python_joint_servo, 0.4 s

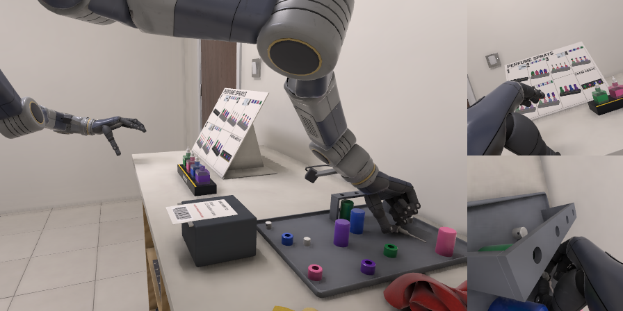R joints 79 75 -123 66 24 -43 55, 421 -652 844, -25 -47 -85, 88 -48 0, 2, tips 17 34 106, 18 60 108, 6 43 74, -10 41 66, -22 39 60. L joints 16 43 25 35 65 -91 -84, 604 198 929, 16 -73 -66, -57 48 -66, 96, tips 15 12 123, 21 -106 124, 4 -106 125, -13 -107 122, -28 -104 102. Torso joints 655. Base. Camera -263 -584 1149, 89 39 -24, 41 -91 1
right.servo_j([1.372, 1.301, -2.153, 1.146, 0.422, -0.744, 0.968])
right.gripper.move(0.002)
right.move_thumb(0.017, 0.034, 0.106)
right.move_index(0.018, 0.060, 0.108)
right.move_middle(0.006, 0.043, 0.074)
right.move_ring(-0.010, 0.041, 0.066)
right.move_little(-0.022, 0.039, 0.060)
left.servo_j([0.284, 0.750, 0.439, 0.607, 1.131, -1.580, -1.474])
left.gripper.move(0.096)
left.move_thumb(0.015, 0.012, 0.123)
left.move_index(0.021, -0.106, 0.124)
left.move_middle(0.004, -0.106, 0.125)
left.move_ring(-0.013, -0.107, 0.122)
left.move_little(-0.028, -0.104, 0.102)
torso.move(0.655)
base.move(0.000, 0.000, 0.000)

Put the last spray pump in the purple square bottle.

right.servo_j([1.377, 1.304, -2.154, 1.154, 0.424, -0.748, 0.967])
right.move_index(0.018, 0.057, 0.107)
right.move_little(-0.021, 0.039, 0.060)
left.servo_j([0.283, 0.749, 0.439, 0.609, 1.131, -1.580, -1.473])
